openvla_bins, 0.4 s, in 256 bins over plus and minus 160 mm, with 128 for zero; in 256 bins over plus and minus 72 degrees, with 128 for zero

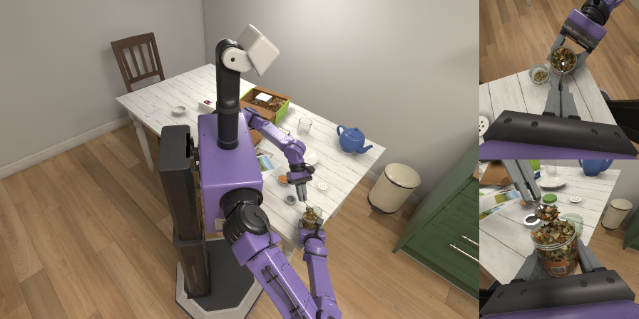R 295 274 1056, 16 -26 95, 99 5 -15, 63. L 271 166 1071, 19 97 12, -96 21 -19, 6. Base. Camera 966, 4 -71 -70

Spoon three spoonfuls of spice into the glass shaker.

128 128 128 128 128 128 138 144 119 144 127 128 128 1 128 128 128
